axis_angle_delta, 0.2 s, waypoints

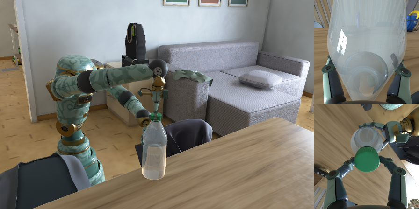R 509 -297 253, 0 1 -100, -17 99 1, 33, tips 0 -22 97, 0 22 97. L 507 -293 141, 48 -87 -16, -88 -48 0, 82, tips 0 46 97, 0 -47 97. Camera 685 -1190 656, -18 91 -37, 98 21 4

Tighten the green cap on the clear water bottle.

right position: 0.0 0.0 0.0; rotation: 0.06 0.07 -1.00 1.0; gripper: 1.7; thumb: 0.0 3.2 -1.8; index: 0.0 -4.1 -2.9
left position: 0.1 0.0 -0.2; rotation: 0.40 0.39 0.83 0.3; gripper: 6.7; thumb: 0.0 -3.4 0.1; index: 0.0 5.8 -0.9
